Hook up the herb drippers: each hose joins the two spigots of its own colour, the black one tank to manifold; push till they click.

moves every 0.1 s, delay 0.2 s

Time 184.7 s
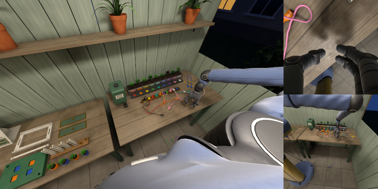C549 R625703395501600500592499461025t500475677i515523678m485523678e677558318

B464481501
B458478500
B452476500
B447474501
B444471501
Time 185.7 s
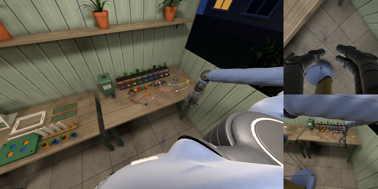C549 R624703396500600500592500461025t500475677i515523678m485523678e675558320

B445472501
B449474501
B454476500
B460479500
B466483501
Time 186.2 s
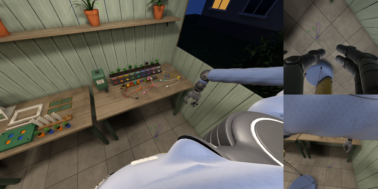C549 R624703396500600500592500461025t500475677i515523678m485523678e675558321

B473487501
R498498499500500500500 B481490500
B490494500
hold
hold
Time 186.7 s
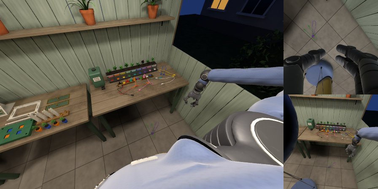C549 R623703396500600501592500461025t500475677i515523678m485523678e674558321

hold
hold
hold
hold
R499499499
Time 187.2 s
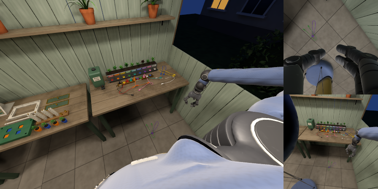C549 R624703395500600500592500461025t500475677i515523678m485523678e676558319

R498502500e498504503
R499506500e499509502
R500509499e499512501
R500511498e499514501
R499514498e499517501
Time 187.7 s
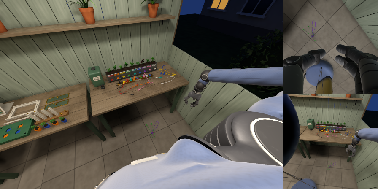C549 R624703396500600500592500461025t500475677i515523678m485523678e676558320

R499518498e499520502
R499520499e498521503
R499523499e498521504
R500523499e498521504
R500519499e499520502
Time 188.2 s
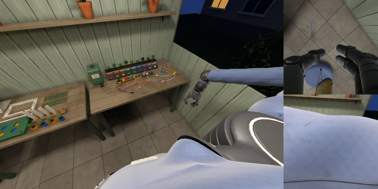C549 R624704396500600500592500461025t500475677i515523678m485523678e675558320

R500516499e499520501
R500518498e499521502
R499519498e499521502
R499519499e499521503
R499518499e499521502
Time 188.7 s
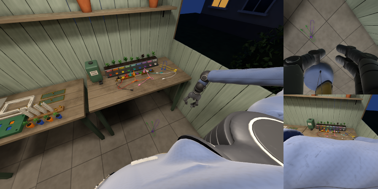C549 R624705396500600500592500461025t500475677i515523678m485523678e675558320

R500518499e499521502
R500518498e499521501
R500518499e499521502
R500518499e499521502
R499519499e499521503
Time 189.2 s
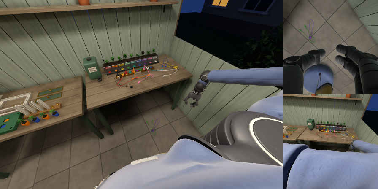C549 R624705396500600500592500461025t500475677i515523678m485523678e675558320

R499519499e499521502
R499518499e499521502
R500519498e499521502
R500519498e499521502
R500518499e499521502
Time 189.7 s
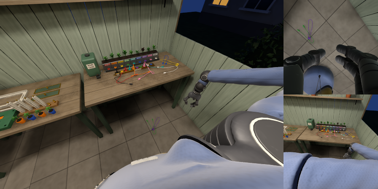C549 R624705396500600500592500461025t500475677i515523678m485523678e675558321

R499517499e499521502
R499519499e499521503
R499519499e499521502
R500519500e499521502
R500519499e499521502
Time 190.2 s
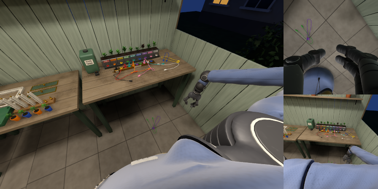C549 R624705396500600500592500461025t500475677i515523678m485523678e675558321

R499519499e499521502
R499519499e499521502
R500518499e499521502
R500518499e499521502
R500518499e499521502
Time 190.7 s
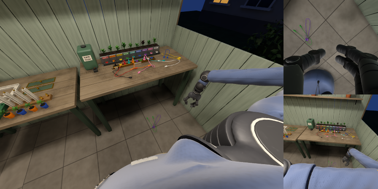C549 R625705396500600500592500461025t500475677i515523678m485523678e675558321

R499519499e499521502
R499520499e499521502
R500520499e499522502
R500519499e499522502
R500519499e499522502
